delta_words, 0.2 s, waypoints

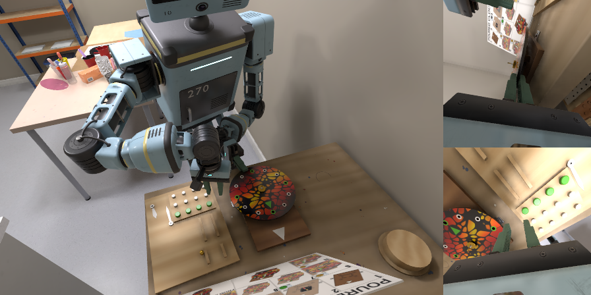R -70 599 431, 1 100 -1, -99 1 14, 28. L 32 651 555, 44 0 -90, -1 100 0, 6. Base. Camera 685, -5 69 72, 100 8 0

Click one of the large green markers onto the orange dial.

R left 18 down 8 near 4 ccw 21 L down 1 tipaway 0 close 6 B500500500
